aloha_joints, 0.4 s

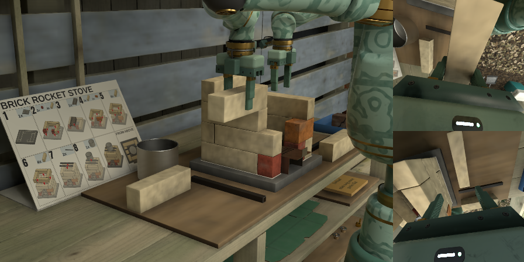R joints 98 38 -111 96 -113 85 33, 474 -194 235, -1 0 -100, 1 -100 0, 76. L joints 102 61 -110 130 -123 93 -49, 348 251 269, 1 0 -100, -100 -1 -1, 49. Torso joints 425. Base. Camera -296 1232 528, 60 -75 -27, -78 -62 0
[1.776, 1.068, -1.917, 2.265, -2.149, 1.618, -0.852, 0.44, 1.702, 0.658, -1.932, 1.681, -1.969, 1.484, 0.569, 0.69, 0.425, 0.000, 0.000, 0.000]

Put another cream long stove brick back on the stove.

[1.727, 0.792, -1.820, 2.324, -2.153, 1.665, -0.539, 0.35, 1.545, 0.568, -1.934, 1.408, -1.962, 1.365, 0.460, 0.69, 0.425, 0.000, 0.000, 0.000]
